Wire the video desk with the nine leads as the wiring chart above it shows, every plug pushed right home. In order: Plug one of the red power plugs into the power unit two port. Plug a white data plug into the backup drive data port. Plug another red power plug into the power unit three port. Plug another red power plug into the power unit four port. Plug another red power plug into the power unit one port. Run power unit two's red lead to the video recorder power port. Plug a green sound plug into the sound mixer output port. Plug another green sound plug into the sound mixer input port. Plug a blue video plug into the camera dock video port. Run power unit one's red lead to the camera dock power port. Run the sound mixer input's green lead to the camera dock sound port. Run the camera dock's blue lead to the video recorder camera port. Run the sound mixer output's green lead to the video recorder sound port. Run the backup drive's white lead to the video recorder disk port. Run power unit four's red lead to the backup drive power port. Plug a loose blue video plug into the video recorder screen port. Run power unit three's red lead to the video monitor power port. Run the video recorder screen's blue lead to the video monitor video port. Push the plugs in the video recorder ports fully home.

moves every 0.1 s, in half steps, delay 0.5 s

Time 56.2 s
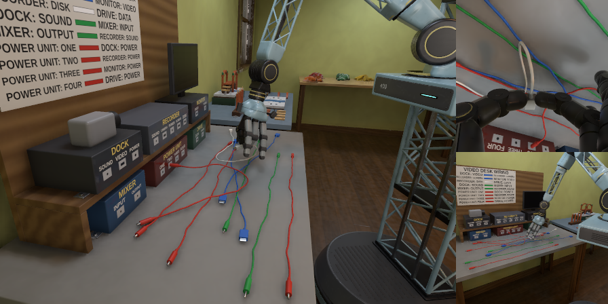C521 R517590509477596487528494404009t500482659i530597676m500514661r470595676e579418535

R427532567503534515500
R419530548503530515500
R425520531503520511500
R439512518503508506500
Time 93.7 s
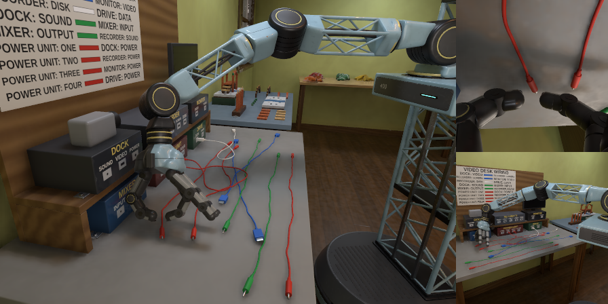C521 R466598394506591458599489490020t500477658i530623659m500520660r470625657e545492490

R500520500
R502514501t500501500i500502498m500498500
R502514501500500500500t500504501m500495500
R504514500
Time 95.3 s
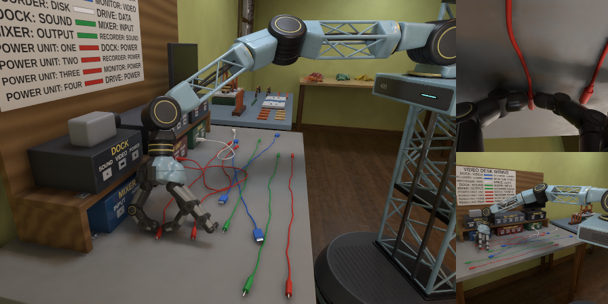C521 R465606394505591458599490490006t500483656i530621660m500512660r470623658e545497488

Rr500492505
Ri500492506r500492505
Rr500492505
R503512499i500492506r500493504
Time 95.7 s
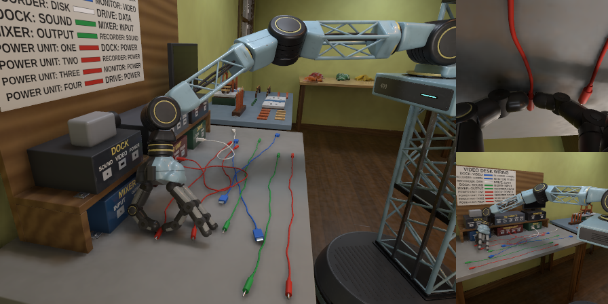C521 R465606394506591458599489490005t500483656i530618663m500511660r470612667e545498488

R503506499i500491506
R503498499
R501486498
R498472499t500517490i500492505m500471478
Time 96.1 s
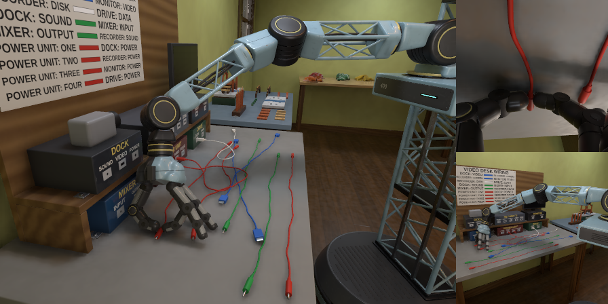C521 R466606394506591458599489490005t500483656i530617664m500511660r470603672e545498488

R500458500i500492505
R502452501t500514492i500492505m500475482r500498500
R500464500t500511494i500492505m500479486r500496501
Rt500508496i500492504m500484490r500495502
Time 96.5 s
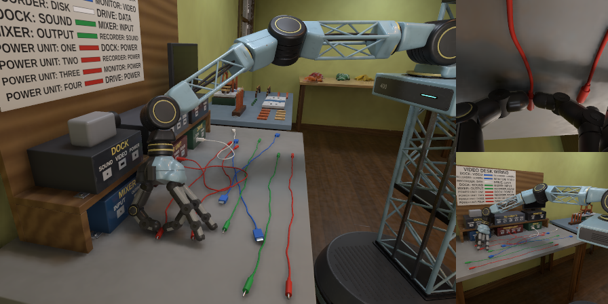C521 R466605394507591459599488490004t500484656i530613666m500511661r470597676e545497488

Rt500508496i500496502m500486491
R499500502t500508495r500499500
Re498508503
Ri500499500r500502499
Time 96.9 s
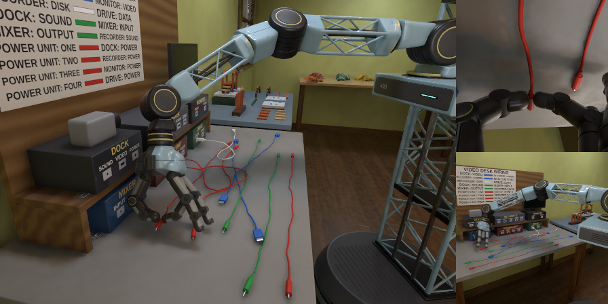C521 R466597393506591458599489490004t500484657i530603673m500511661r470595676e545490490

hold
hold
R501488503500502500500i500498500r500501500
R503468506500508500500
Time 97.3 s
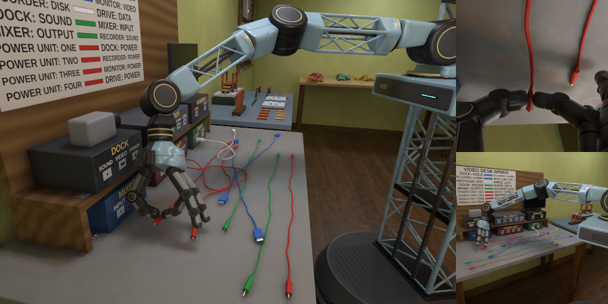C521 R466596393506591458599489490004t500483658i530598676m500511660r470591678e545490490

R507454527500518500500
R515456555501528498500t500509494m500485490
R516468581502534497500t500511493m500483488
R521482597502536497500t500513491m500480486
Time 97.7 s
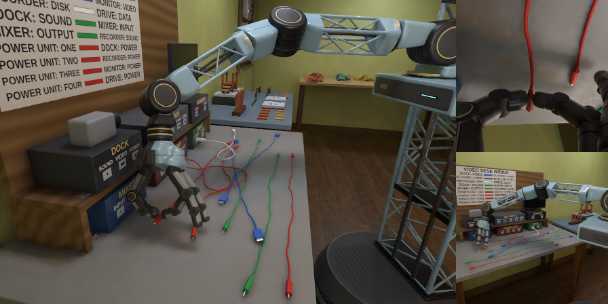C521 R466596393506591458599489490004t500483658i530596676m500511660r470593677e545490491

R522492602500536496500t500515490m500477484
R522498607500536496500t500517489m500475482
R519500608502536497500t500518488m500472479
R520500606502536497500t500518487
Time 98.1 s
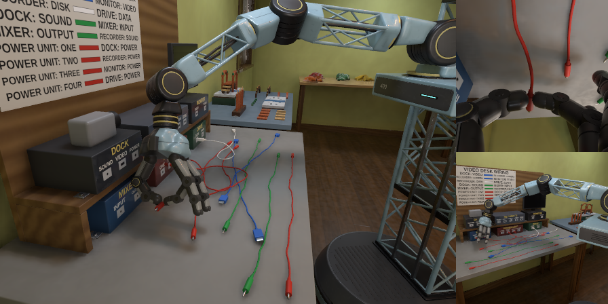C521 R468588401499591458596489474004t500483658i530594676m500511660r470594677e546475503

R520498606502536497500t500520487m500470478
R517498607500536496500
R516496606500536496500
R516496606502536497500
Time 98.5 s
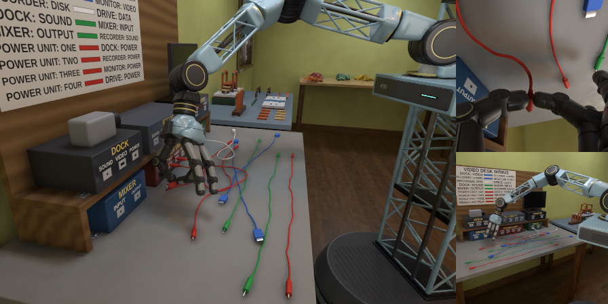C521 R471587420491591460587487452004t500483658i530594676m500511660r470594677e550463515

R518494605502536497500
R518494605500536496500
R517492607499536497500
R517490607501536498500
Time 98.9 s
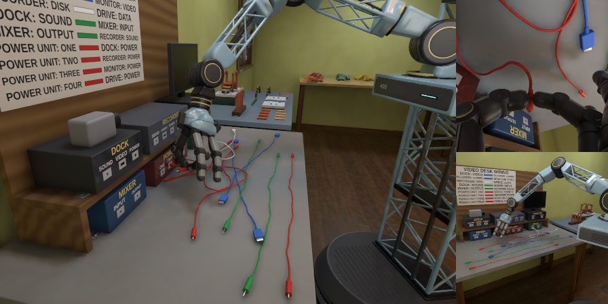C521 R476586446482592465568486428004t500484658i530594676m500511661r470594677e558447526

R518488605502536497500
R518490605500536496500
R517492607499536497500
R518494602499536497500
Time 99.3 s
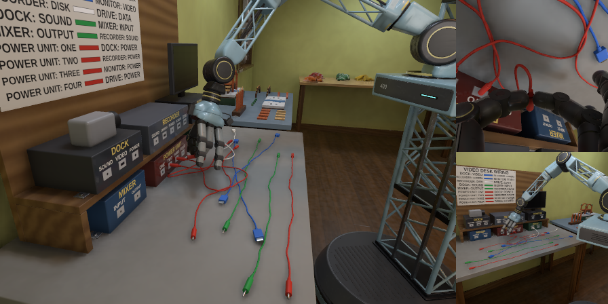C521 R479585469475592471546484413004t500484658i530594676m500511661r470594677e565436532

R511504585499536497500
R501518567499538497500
R488544530502530497500
R470566488501518498500
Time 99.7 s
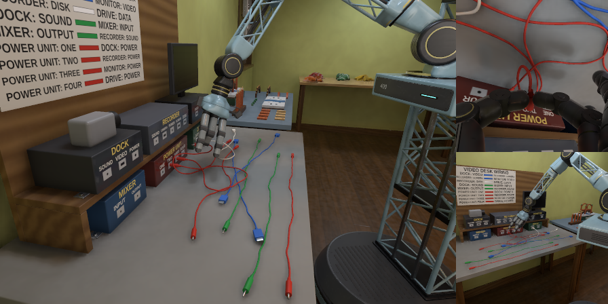C521 R483583491470593478520484403004t500484658i530594676m500511661r470594677e572428535

R466572462
R473558466502502501500
R485534478t500520486m500470478
hold
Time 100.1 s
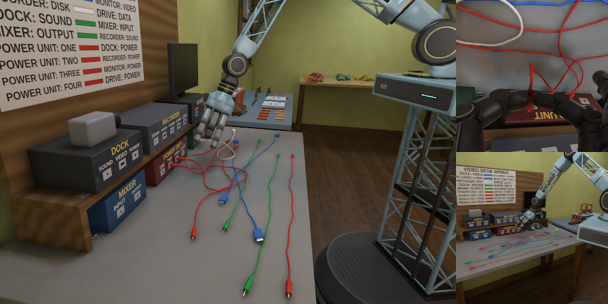C521 R485585508466593485493482402004t500484658i530594676m500511661r470594677e572427533

Rt500519487i500499501m500472481
Rt500516491i500496502m500474483r500497501
Rt500512493i500493503m500479487r500495502
Rt500510494i500497501m500482489r500496501
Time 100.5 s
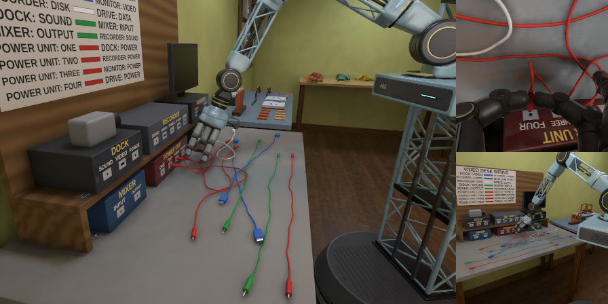C521 R479598503466593487488482402004t500484658i530594676m500511661r470594677e563437525

Rt500511494i500501500r500500499
Ri500503499r500503499
R493500500
R479500504500502500500i500502499
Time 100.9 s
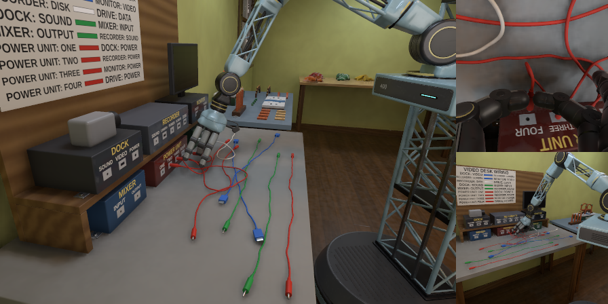C521 R478599502466593488488483402004t500484658i530593677m500511662r470594677e563437524

R468502507
R470502508
R475500507
R484498504i500501500r500501499
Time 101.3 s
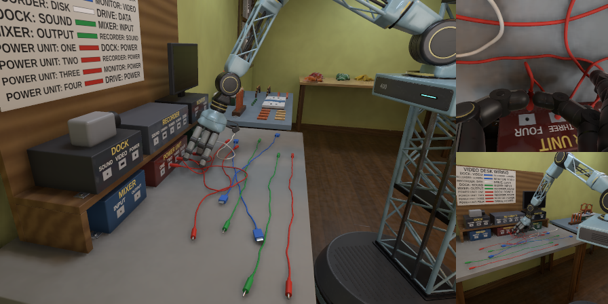C521 R478599502466593488488483402004t500484659i530592678m500511662r470592677e563437524

R486498501
R487500502t500512493m500481488
R487498502t500514491m500478485
R487496502t500516490m500475483
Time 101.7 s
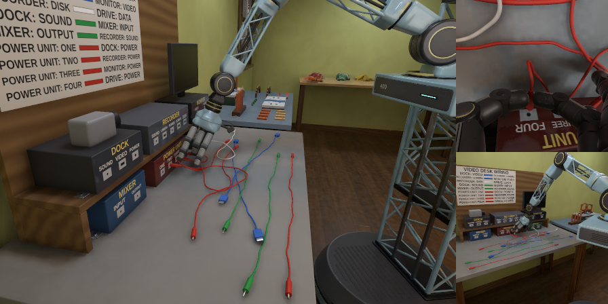C521 R473599503466593488488483402004t500484659i530593677m500511662r470594677e562440525

R487494502t500517488m500472480
Rt500519487m500470478
Rt500521486m500468475
Rt500521485
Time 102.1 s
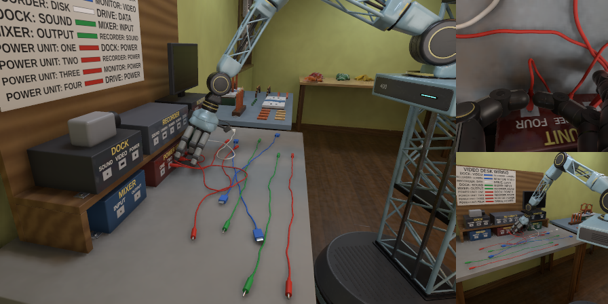C521 R470599504466593488488483402003t500484659i530595677m500511662r470595676e561442526

R490496501499500502500
hold
hold
R493498500t500520486i500502499m500469476r500501500
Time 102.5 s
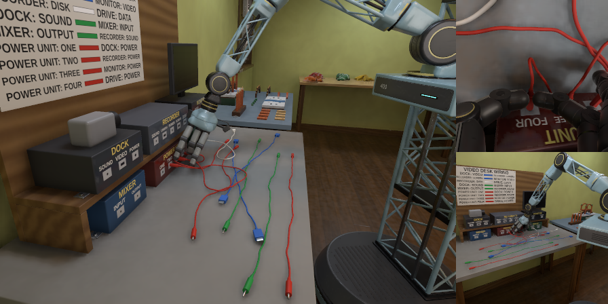C521 R470599504466593488488483402003t500484659i530594677m500511662r470595676e561442526

R497500501t500512492i500512494m500481486r500511494
Rt500500497i500517491m500500495r500517491
Rt500494500i500525483m500509499r500524485
Rt500493500i500519486m500510499r500517489
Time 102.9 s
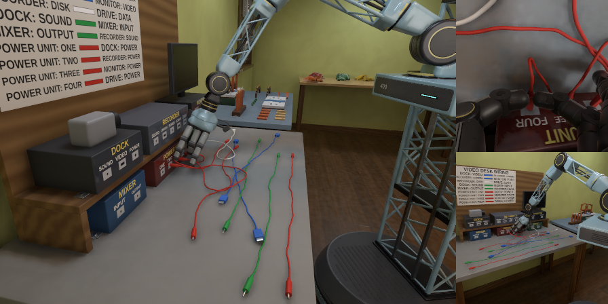C521 R470599504466593488488483402003t500484659i530594677m500511662r470595676e561442527

Rt500494500m500510501r500513490
R502500501i500505495m500504500
Rt500499499i500502498
Rm500499500
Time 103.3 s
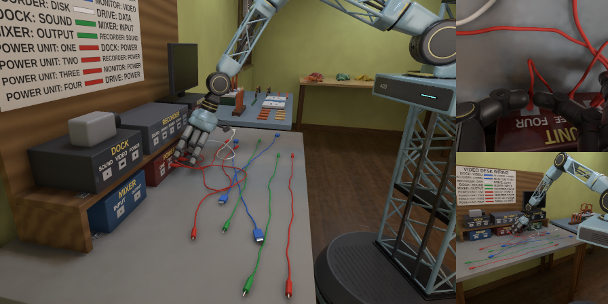C521 R470599504466593488488482402005t500483658i530608670m500511659r470608669e561442527

hold
R500500500500498500500
R500504500500488507500
R498508499501478514500t500502500m500499500
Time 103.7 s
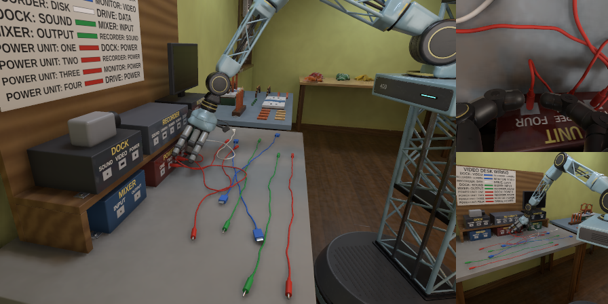C521 R469599504466593488488482402020t500478658i530623658m500521660r470624658e561442527

R497510501502472517500t500505500m500495500
R498508499502472517500
R500506500500482512500m500495500
Rt500503500m500495500
